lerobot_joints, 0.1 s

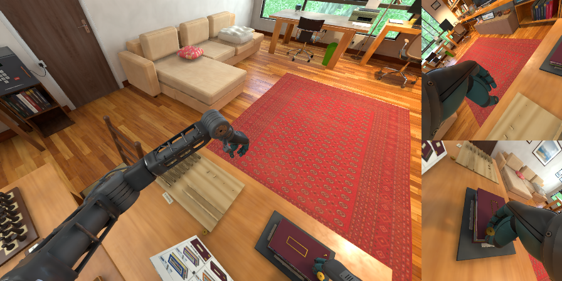R joints 25 83 -66 114 -101 20 159, 388 -336 75, 1 0 -100, 70 71 1, 16, tips 16 32 123, 24 65 126, 6 62 124, -10 43 56. L joints 57 22 -47 81 55 -74 -3, 646 72 280, -2 3 -100, -73 69 3, 20, tips 15 -29 125, 24 -64 126, 6 -65 125, -10 -41 66. Torso joints 457. Base. Camera 233 28 819, 62 24 -75, 36 -93 0
{"right_j1.pos": 25.0, "right_j2.pos": 83.4, "right_j3.pos": -66.3, "right_j4.pos": 113.7, "right_j5.pos": -100.7, "right_j6.pos": 19.7, "right_j7.pos": 158.9, "right_grip.pos": 17, "right_thumb_x.pos": 15.9, "right_thumb_y.pos": 32.2, "right_thumb_z.pos": 123.5, "right_index_x.pos": 23.7, "right_index_y.pos": 64.5, "right_index_z.pos": 125.6, "right_middle_x.pos": 6.1, "right_middle_y.pos": 62.3, "right_middle_z.pos": 124.3, "right_ring_x.pos": -9.9, "right_ring_y.pos": 43.2, "right_ring_z.pos": 55.6, "left_j1.pos": 56.9, "left_j2.pos": 22.1, "left_j3.pos": -47.1, "left_j4.pos": 80.8, "left_j5.pos": 54.6, "left_j6.pos": -74.4, "left_j7.pos": -3.0, "left_grip.pos": 21, "left_thumb_x.pos": 14.6, "left_thumb_y.pos": -29.1, "left_thumb_z.pos": 124.7, "left_index_x.pos": 23.6, "left_index_y.pos": -64.4, "left_index_z.pos": 125.6, "left_middle_x.pos": 6.2, "left_middle_y.pos": -64.6, "left_middle_z.pos": 125.3, "left_ring_x.pos": -9.9, "left_ring_y.pos": -40.5, "left_ring_z.pos": 65.8, "t1.pos": 456.5, "forward.pos": 0.0, "left.pos": 0.0, "turn_left.pos": 0.0}

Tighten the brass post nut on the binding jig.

{"right_j1.pos": 24.9, "right_j2.pos": 83.4, "right_j3.pos": -66.4, "right_j4.pos": 113.9, "right_j5.pos": -101.4, "right_j6.pos": 19.7, "right_j7.pos": 159.5, "right_grip.pos": 2, "right_thumb_x.pos": 19.7, "right_thumb_y.pos": 43.3, "right_thumb_z.pos": 120.3, "right_index_x.pos": 22.3, "right_index_y.pos": 55.5, "right_index_z.pos": 123.3, "right_middle_x.pos": 6.1, "right_middle_y.pos": 59.5, "right_middle_z.pos": 123.6, "right_ring_x.pos": -9.9, "right_ring_y.pos": 43.2, "right_ring_z.pos": 55.5, "left_j1.pos": 56.9, "left_j2.pos": 22.2, "left_j3.pos": -47.1, "left_j4.pos": 80.9, "left_j5.pos": 54.6, "left_j6.pos": -74.4, "left_j7.pos": -3.0, "left_grip.pos": 21, "left_thumb_x.pos": 14.6, "left_thumb_y.pos": -29.2, "left_thumb_z.pos": 124.7, "left_index_x.pos": 23.6, "left_index_y.pos": -64.5, "left_index_z.pos": 125.6, "left_middle_x.pos": 6.2, "left_middle_y.pos": -64.6, "left_middle_z.pos": 125.3, "left_ring_x.pos": -9.9, "left_ring_y.pos": -40.5, "left_ring_z.pos": 65.9, "t1.pos": 456.5, "forward.pos": 0.0, "left.pos": 0.0, "turn_left.pos": 0.0}
